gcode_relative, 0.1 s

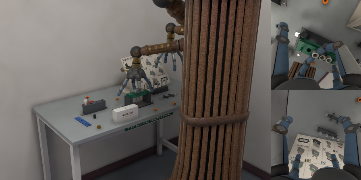R 665 -11 202, 0 0 -100, 0 100 0, 195, tips 0 -110 179, 109 0 179, 0 109 179, -109 0 179. L 418 315 103, 2 1 -100, 100 8 2, 18, tips 0 19 162, 124 0 175, 0 -19 163, -116 0 177. Base. Camera -1631 800 909, 91 -21 -35, -23 -97 -1

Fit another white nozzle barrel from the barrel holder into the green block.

T2 G91 G1 X0.0 Y-0.2 Z0.8 A0.0 B0.0 C0.0 S21.6
T2 M100 (thumb) 0.0 2.0 -0.5
T2 M100 (middle) 0.0 -1.3 -0.1
